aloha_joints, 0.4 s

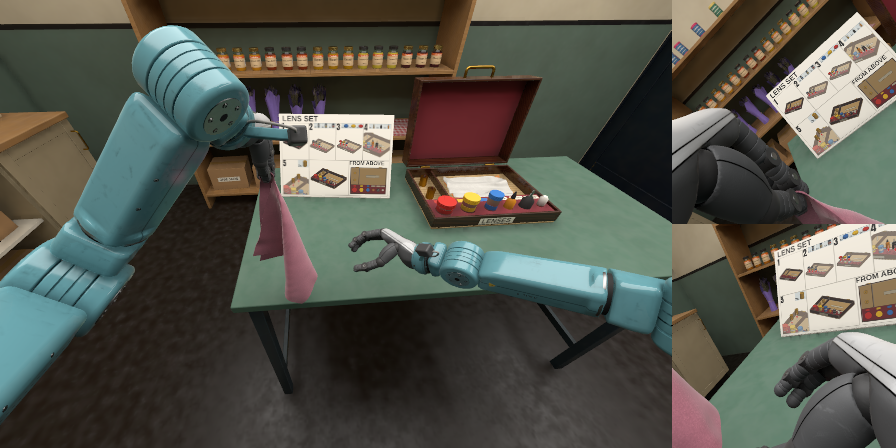R joints 62 50 -87 97 -126 3 -96, 521 -90 137, 0 88 -47, 100 1 1, 50, tips 15 15 124, 21 79 125, 4 80 125. L joints 72 13 -42 109 24 -114 49, 530 80 363, 20 0 -98, -98 0 -20, 0, tips 15 -41 125, 23 -48 125, 5 -47 126. Torso joints 372. Base. Head -5 42. Camera 131 -7 595, 74 -6 -67, -9 -100 0
[1.261, 0.222, -0.741, 1.910, 0.414, -1.984, 0.855, 0.00, 0.015, -0.041, 0.125, 0.023, -0.048, 0.125, 0.005, -0.047, 0.126, 1.079, 0.872, -1.515, 1.691, -2.196, 0.053, -1.681, 0.52, 0.015, 0.015, 0.124, 0.021, 0.079, 0.125, 0.004, 0.080, 0.125, 0.372, 0.000, 0.000, 0.000, -0.086, 0.734]

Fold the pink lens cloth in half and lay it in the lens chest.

[1.308, 0.239, -0.793, 1.886, 0.454, -1.985, 0.875, 0.00, 0.017, -0.061, 0.117, 0.020, -0.035, 0.120, 0.005, -0.041, 0.122, 1.079, 0.873, -1.513, 1.693, -2.196, 0.055, -1.681, 0.52, 0.015, 0.014, 0.124, 0.021, 0.079, 0.125, 0.004, 0.080, 0.125, 0.371, 0.000, 0.000, 0.000, -0.084, 0.733]
